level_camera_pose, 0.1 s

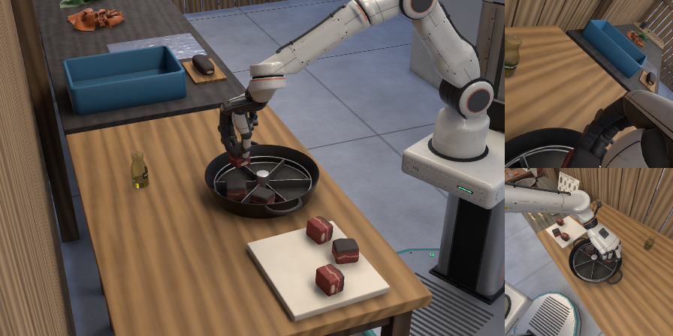R -63 928 1639, 1 100 -1, -52 1 85, 45, tips 21 32 177, 34 98 179, 9 99 178, -14 58 90, -31 56 81. Camera 1042, -1 52 85, 100 2 0
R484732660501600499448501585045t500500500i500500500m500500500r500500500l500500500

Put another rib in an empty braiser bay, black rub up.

R484736660501600500449500586030t500505499i500498500m500498500r500500501l500500501
